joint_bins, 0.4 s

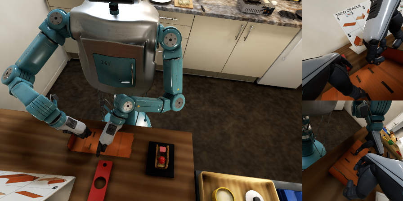R joints 59 33 -56 104 74 -85 -32, 439 -112 45, 1 -22 -97, -1 97 -22, 22, tips 17 22 104, 16 75 107, 6 43 74. L joints 31 17 -50 117 2 -77 60, 463 5 25, 13 -31 -94, -99 5 -15, 51, tips 15 -2 125, 15 -92 125, 6 -44 74. Torso joints 299. Base. Camera 755 196 747, -63 0 -78, -10 99 8

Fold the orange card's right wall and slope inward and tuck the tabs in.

129 121 126 127 125 128 133 63 128 126 129 128 128 128 128 128 128 128 128 128 128 128 128 128 141 129 128 128 128 128 128 128 128 128 128 128 128 128
